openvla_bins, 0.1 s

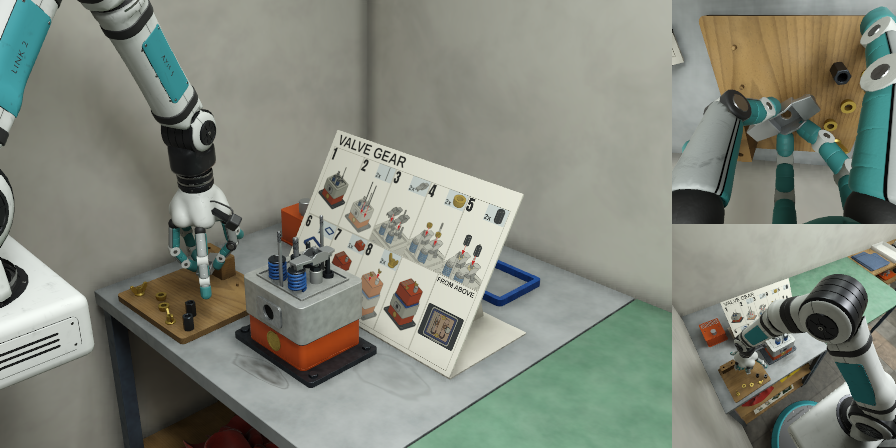R -227 65 1457, 3 86 51, -98 -7 18, 24, tips 0 -19 147, 93 -30 143, 12 17 146, -11 18 146, -95 -31 143. Base. Camera 755, -1 -91 -42

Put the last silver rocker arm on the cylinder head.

129 108 118 135 142 133 16 128 128 128 127 128 128 128 128 128 128 128 128 128 128 128 128 128 128
